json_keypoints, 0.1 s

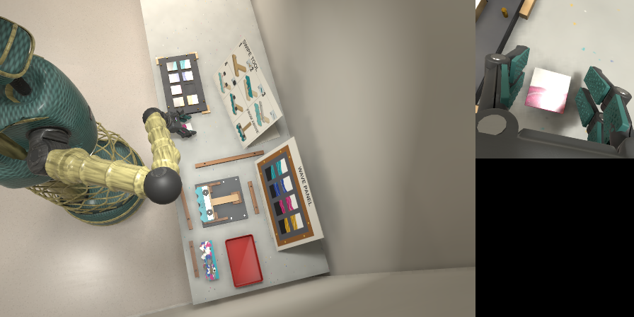R 597 -81 36, 61 6 -79, 9 -100 -1, 70. Base. Camera 552 -790 1601, 14 30 -94, 97 -24 7
{"arm": {"points": [524.2, -88.4, 130.7, 593.2, -35.8, 36.4, 601.3, -125.4, 35.4]}, "base": [0.0, 0.0, 0.000]}

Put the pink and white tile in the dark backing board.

{"arm": {"points": [524.4, -88.8, 130.6, 594.8, -51.2, 36.1, 600.2, -110.9, 35.4]}}
